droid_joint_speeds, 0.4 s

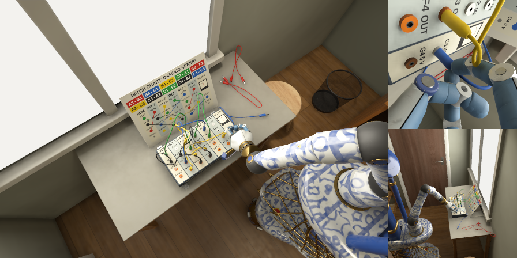R joints -43 35 4 115 -84 47 139, 520 226 85, 69 -29 -66, 61 -25 75, 13, tips 0 28 102, 6 4 142, -8 4 143. Torso joints 458. Base. Camera 324 578 995, 30 -22 -93, -58 -82 1

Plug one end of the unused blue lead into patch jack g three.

[-0.01, 0.04, -0.01, 0.00, -0.03, -0.01, 0.04, 0.83, 0.000, 0.000, 0.000, 0.000, 0.000, 0.000, 0.000, 0.000, 0.000, -0.001, 0.000, 0.000, 0.000]
